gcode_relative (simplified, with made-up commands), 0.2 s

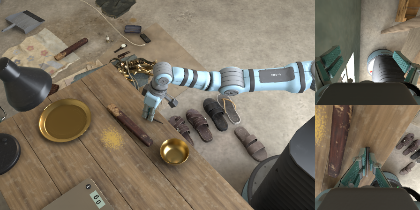R 489 -569 780, 20 -10 -97, -90 -42 -14, 7. L 548 269 766, 0 4 -100, 9 -100 -4, 120. Camera 898 -8 1796, -37 -46 -81, -78 62 0

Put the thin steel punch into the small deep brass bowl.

T1 G91 G1 X-0.3 Y-0.1 Z13.8 A-0.2 B0.0 C0.0 S0.0
